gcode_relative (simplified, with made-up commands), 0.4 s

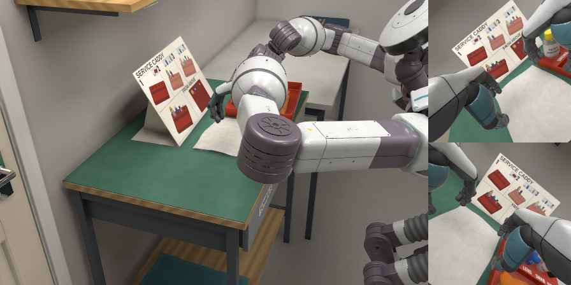R 669 -151 117, 1 -2 -100, 100 6 1, 60, tips 21 18 153, 30 98 155, 6 98 154. L 684 29 117, 1 1 -100, -97 23 -1, 60, tips 21 -18 153, 30 -98 154, 6 -99 154. Base. Camera 330 1274 799, 27 -81 -51, -95 -30 -3

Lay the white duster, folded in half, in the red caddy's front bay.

T1 G91 G1 X3.4 Y10.0 Z-1.1 A0.1 B0.1 C-0.4 S59.7
T2 G91 G1 X3.0 Y8.8 Z-1.8 A0.0 B0.0 C0.0 S60.4
